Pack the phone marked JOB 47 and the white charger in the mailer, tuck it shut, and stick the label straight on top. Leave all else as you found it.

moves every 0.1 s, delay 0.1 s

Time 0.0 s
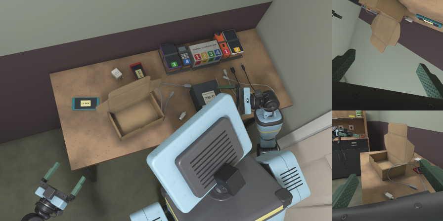C568 R592775370400506496495477597110e668833330 L450788298547507588413521545110e473815200

hold
R502496498
R505489494
R511478489
R516467483
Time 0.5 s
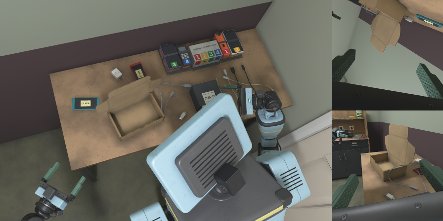C568 R594771368400506497495477597110e669832330 L450788298547507588413521545110e473815200

R519459480
R520456478
R521455477e514472525
R521455477e514468525
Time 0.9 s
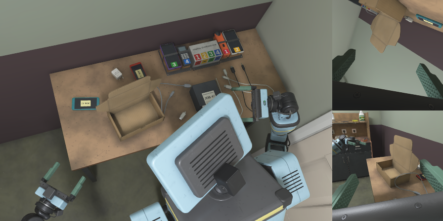C568 R602753358400507497495477597110e676823339 L450788298547507588413521545110e473815200

R521455477
R521455477
R521456478
R520458479
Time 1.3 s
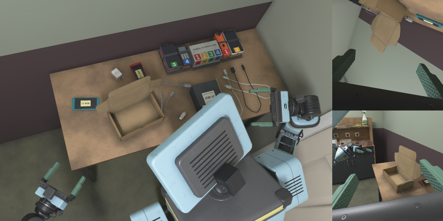C568 R610736349400507497495477597110e684807348 L450788298547507588413521545110e473815200

R516466482
R511476488
R506487494
R502495498
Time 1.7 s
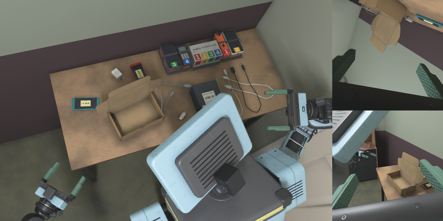C568 R617720340400507497495477597110e692791351 L450788298547506588413521545110e473815200

hold
hold
hold
B504502504
B514508514
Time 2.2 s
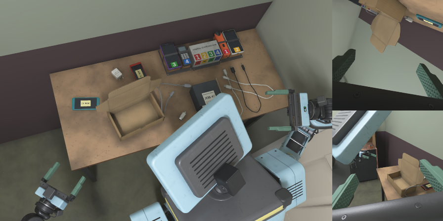C568 R617719340400506496495477597110e693790351 L450787298547507588413521545110e473815200

B527516527
B538523538
B545527545
B548529548
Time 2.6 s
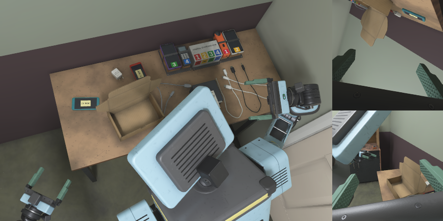C568 R596719350401506487486477596110e675790365 L433787293539507592409521537110e467815198

B546528546
B540525540
B531519531
B519511520
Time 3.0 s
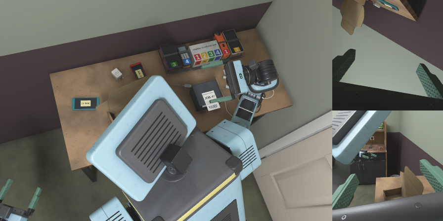C568 R562720362404507474473477594110e638790388 L409788283527507596405521525110e455815194

hold
hold
hold
hold
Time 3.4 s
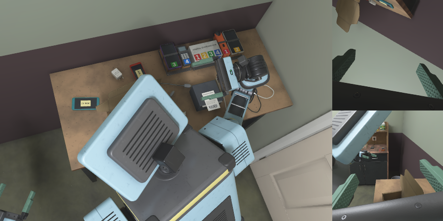C568 R557719363404506472471477593110e628790393 L406787281524507597405521523110e452815192

hold
hold
hold
R494506504504499497460 L504502508495504502474
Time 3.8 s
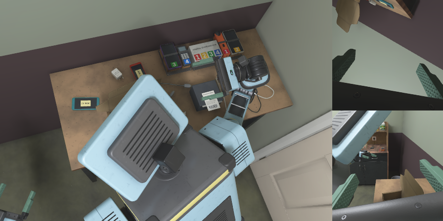C568 R558719363404506472471477593110e628790392 L406788281524507597405521523110e452815192

R487514510509498494460 L507505518489508505500
R479523517514496491460 L512507530483514509500
R473529521518494488471 L517509538478518511500
R477525518516495490500 L514508531481516510500
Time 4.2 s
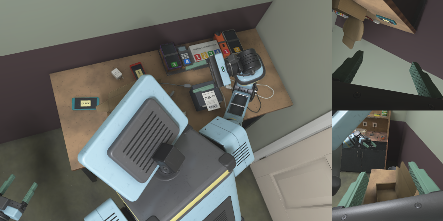C568 R552725367406518470466468588073e628788393 L409789288535523591407517532084e443807192

R485517512511496494500 L509506520488511507500
R489512508508497495500 L507504515493509505500
R489511508508497495500 L506503514494508504500e483476510
R489511509508497496500 L505503513493507504500e485484513
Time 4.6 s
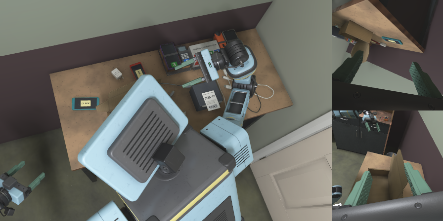C568 R544734374413537469454457578058e626784395 L415792300549547574413514548084e429788196

R489511509507496496500 L505503513493507504500e485493519
R490512509507496496500 L506504514493508504500
R487515510509495495500 L507504518493510505500
R484518512511494494500 L509504522492513506500
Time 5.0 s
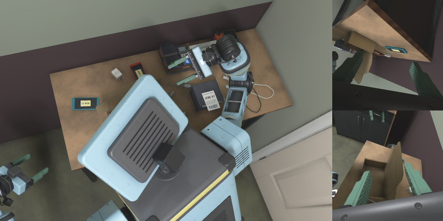C568 R539740378418547468446452569058e622782398 L418794306554557562419514557084e423785205

R482519514512492494500 L509505524492514506500
R482520515512492494500 L509505525492514506500
R476526519516489492500 L513506534492518508500
R469534524520484489500e468492507 L517507544491523510500
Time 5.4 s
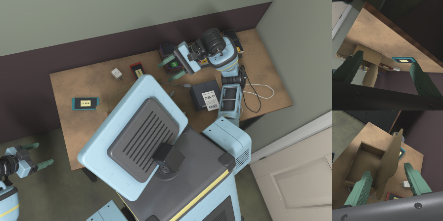C568 R531749385427561469433447552058e614781401 L423796317559569541433514573084e417790226

R464540527522480488500e473482507 L519508551491525510500e493484577
R464541527522479489500e476479506 L520507553493524510500e497471569
R466540526521478490500e473480504 L520507552496522510500e501464562
R465539525520477490500e469480502 L519507552498519509500e508464559
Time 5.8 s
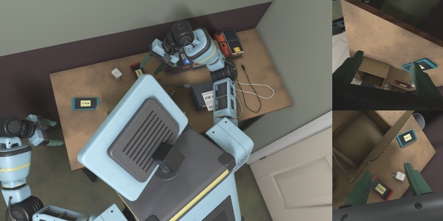C568 R516766397450582473413451512058e601774404 L433800339557582510462515591084e416784259

R464541525519477490500e464482500 L518509554500516509500e517476558
R464541525518477490500e460486498 L518509555503515510500e524484558
R464541524517477490500e457487495 L518509554505512510500e527488554
R463541523516477490500e454491491 L518508553506509509500e530488547
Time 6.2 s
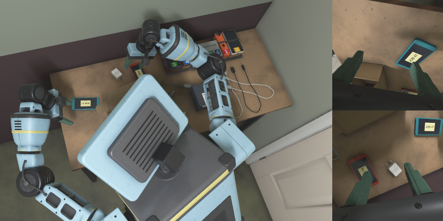C568 R501784409474595483410470468058e585767405 L442803362545589498485510598084e424772285

R464540521515478490500 L515508545506506508500
R467538519513479490500 L511506534506504507500
R474530514510484492500 L506504519
R481520509507489495500 L502502508502500501500
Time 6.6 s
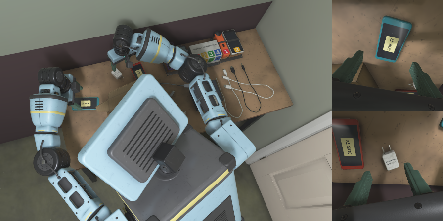C568 R486801419494600498423494437058e564765400 L449806379534594501493501600084e437768301

R490510505504494498500
hold
hold
R498507500 L502506499
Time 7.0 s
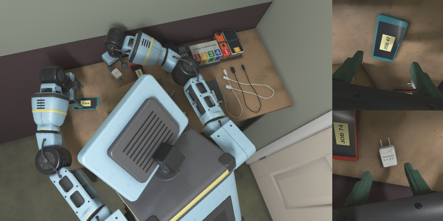C568 R483805421498600502428500431058e557765397 L449806380534594502493500600084e438768303

R497515500501501500500 L504514499
R497524499 L505524499
R497529499 L506530499
R498527500 L506530499500501500500
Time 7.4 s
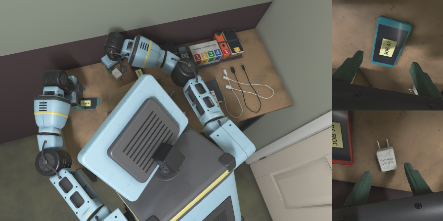C568 R482812421498600503427501431058e556767397 L451814379534594502493500600084e437771302

R500521501 L503524500
R500513500 L501516500
R500506500 L501508500
R500502500 L501504499
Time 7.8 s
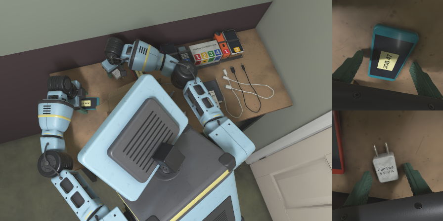C568 R481820421498600503427500431058e556772397 L452823379534594502494500600084e437777301

hold
R500500500 L500501500
hold
R500500500500500501468 L500501500501500500468
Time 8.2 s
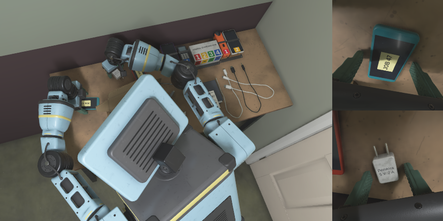C568 R482821421498600503427500431058e556772397 L452824379534594502494500600084e438778301

R500500500
hold
hold
L500501501500500500500
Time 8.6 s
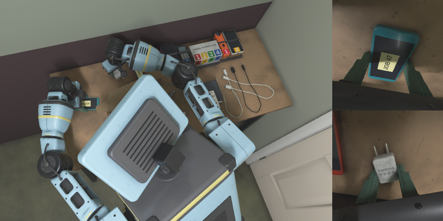C568 R482821421497600503427500431033e557773397 L452824379534594502494500600060e437778300

hold
R500500500
R500496500 L500497500500500500490
R500490500 L500491500
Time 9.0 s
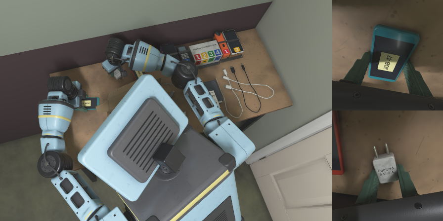C568 R482820421497600503427500431033e557773397 L453824379534594502494500600060e437778301

R500478500 L500478500
R501467500 L500467499e496480499
R505461502 L499461494e493479496
R511460504 L499462487e490485490
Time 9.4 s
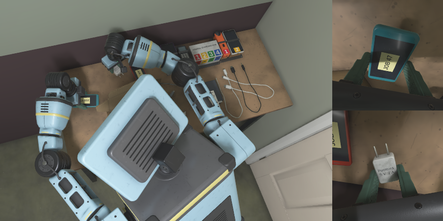C568 R482809421497600503427500431033e557768397 L452813379534594502494500600060e436773301

R524464507 L499470474e481493477
R536472511e531486514 L498479460
R541479513e539486514 L497487450500500500500
R539483513e537489511 L498490445
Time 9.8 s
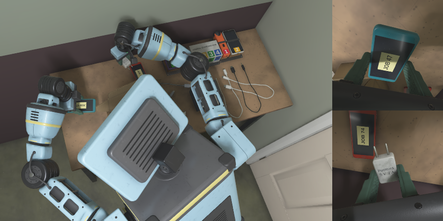C568 R494795424497600503427500431033e566761401 L451801365534594503494499600060e428769291

R529490509e526494507 L498491443
R517494505e513493504 L498491444
R507498502 L497492446
L497492450e488490452
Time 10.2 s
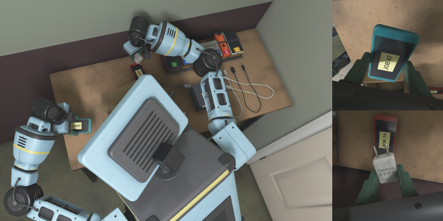C568 R505791427497600503427500431033e578757404 L449797344534594503493499600060e417772270

L499493462e492486461
R500500500 L500495476
L500499489
L499500497
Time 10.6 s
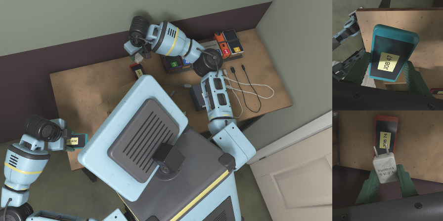C568 R505791427497600503427500431033e578757404 L448794326534594503493499600060e412769254

hold
hold
B499500499
B493501491
B484504476
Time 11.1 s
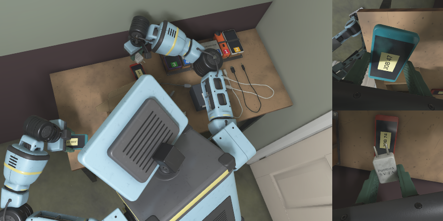C568 R506791427497600503427500432033e578757404 L448795326534594502494500600060e412769253

L502498498 B473507459
B464509446
B458510438
B457511435
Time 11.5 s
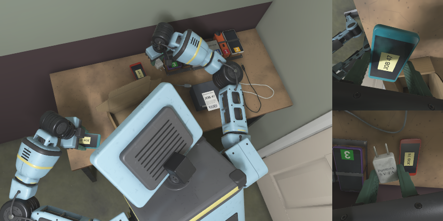C568 R534791420497600503418500442033e598757390 L462794328534594498507500600060e416769260

B459511437
B464510445
B471508457
B482505472
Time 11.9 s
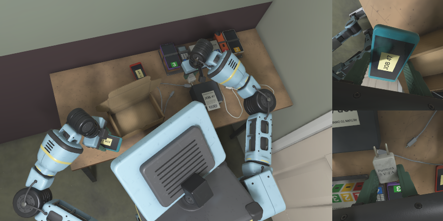C568 R569791405498600504409500458033e629757363 L482794327533594492525500597060e425769269

B493502489
hold
hold
hold
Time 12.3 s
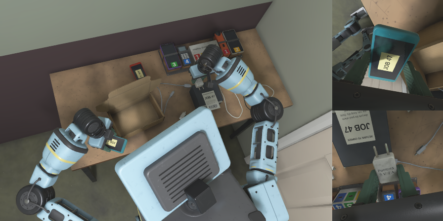C568 R575791402498600504408500461033e635757354 L485794327533594491529500596060e427769271

hold
hold
hold
R493500497 L504502507500495500500
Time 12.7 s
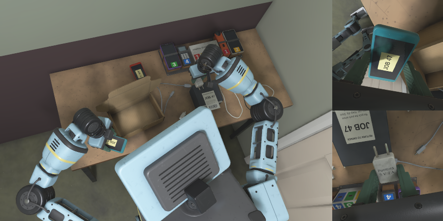C568 R575791402498600504408500461033e635757355 L485794327533594491529500596060e427769271

R484499492499499501500 L509504516500489501500
R471498486498497501500 L516507527500482501500
R461498482498497502500 L521509537500475501500
R455497479499497501500 L525510542500471501500
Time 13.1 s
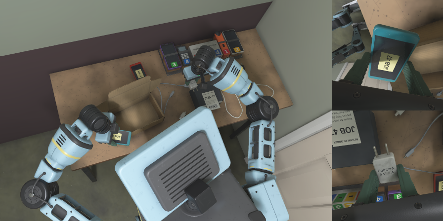C568 R568790399497600502409498459033e631757355 L490796334533594496513500599060e430769276

R455497478500497500500 L526511544501469500500
R456497479500496499500 L525510542502471499500
R459498481501496499500 L521509536501475498500
R469498485502498499500 L514506525501482498500
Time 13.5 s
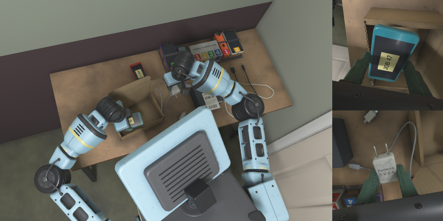C568 R545789389497600501411498454033e615755356 L503802353531594512465500594060e439770287

R480498491502499499500 L508503515501490499500e507498508
R491499496 L504500506501495500500
L501499502
R501500500 L500500500500500500500
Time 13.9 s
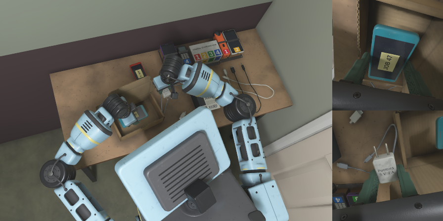C568 R537789386499600503412500452033e607754355 L506803359530594517452500588060e443770291

hold
L500501500
L500506500
L500512499
L500521499
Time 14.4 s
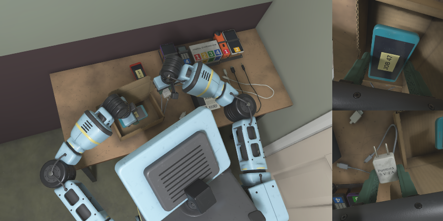C568 R537789386498600503412500452033e607754355 L507804359530594517452500588060e443771291

L500529500
L501531500
L501528500
L500523500
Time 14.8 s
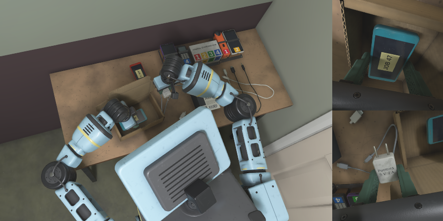C568 R537789386498600503412500452033e607754355 L507816359530594516452500588060e442777290

L499517500e500504499
L500510500
L500504500
hold
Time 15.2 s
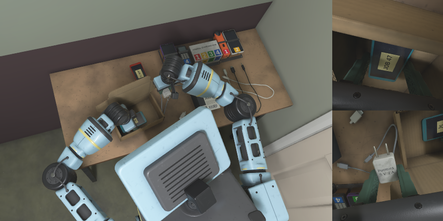C568 R538789386498600503412500452033e607754355 L507823359530594516452500588060e442780289

L500504500
hold
hold
L500500500
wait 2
L500500500
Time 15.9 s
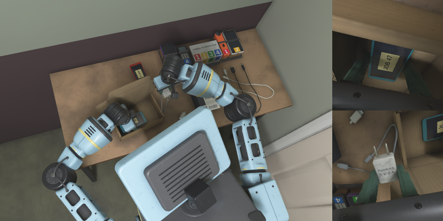C568 R538789386498600503412500452033e607754355 L507823359530594516452500588060e442780289

L500500500500500500510
L500500500500500500508
hold
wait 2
L500497500
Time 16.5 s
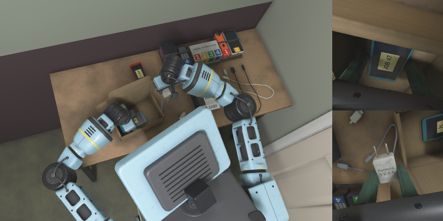C568 R538789386498600503412500452033e607754355 L506823359530594517452500588068e442780289

R499500500 L500490500
R497501499 L500477500500501500500
R493504497 L499466498502504500500
R485511494 L496461496506510502500
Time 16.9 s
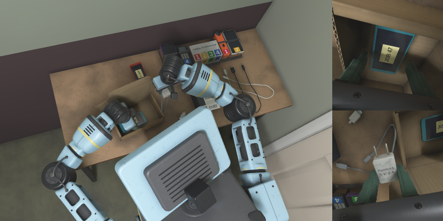C568 R537789386498600503412500452033e606754355 L506816359530594516453499588068e442777290

R477517490 L492463493510517505500
R470522487 L486466490515526508500e485484484
R468526487499499500500 L482469488518532510500e482485479
R472529490 L479471488519534511500
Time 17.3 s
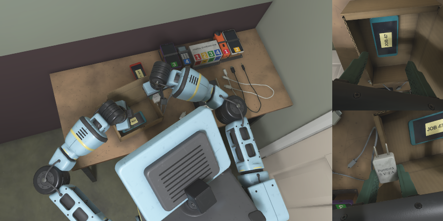C568 R525797382498600503412500452033e599757354 L502800355529592525484479596068e438770286

R480538492 L477474490518535511500
R487551493 L473476495518536512500
R491543498 L469478497517537513500
R497547499498500500500 L468480499517537514500
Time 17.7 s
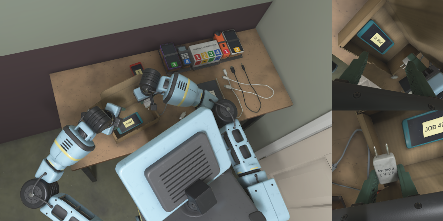C568 R518805380499600505412502452033e591761351 L491788351531588536539454580068e430767276

R499503504500500500500 L501505505498497499500
L514515506
hold
hold
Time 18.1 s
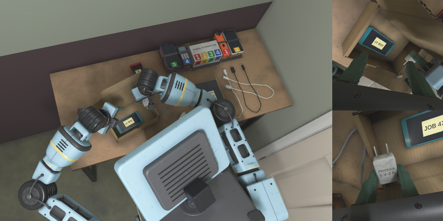C568 R517805381500600506412503452034e589761351 L489788352531588535543453577068e429767274

hold
hold
R501501502
R501500502
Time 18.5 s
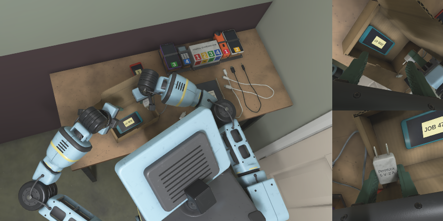C568 R518805381500600506412503452034e589761351 L490787352531588536543453577068e429767274

R501499501
L500500501
hold
hold
R501498500 L495499499502504501500
